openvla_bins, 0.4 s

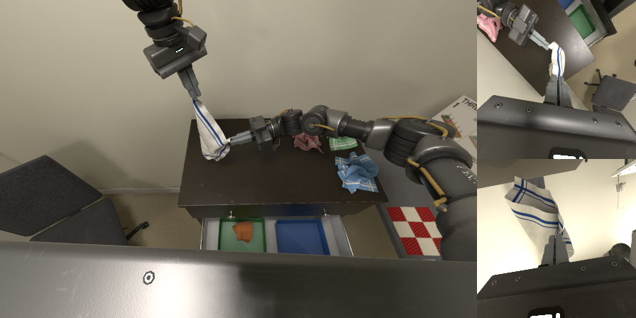R -18 -60 616, -96 29 2, 24 82 -53, 2. L -109 -165 452, 18 55 82, -77 60 -23, 2. Base. Camera 1052, 0 -54 -84

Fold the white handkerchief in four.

151 127 110 134 153 122 0 121 141 133 106 139 82 0 128 128 128
